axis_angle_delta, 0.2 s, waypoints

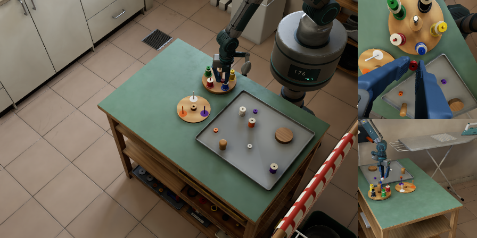R 352 -368 936, 0 1 -100, -13 99 1, 18. Base. Camera 1568 -211 2331, -55 -18 -81, -26 96 -4

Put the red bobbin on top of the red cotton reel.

position: -1.8 -4.4 0.7; rotation: -0.13 0.14 -0.98 3.6; gripper: 1.3
base: 0.0 0.0 0.0
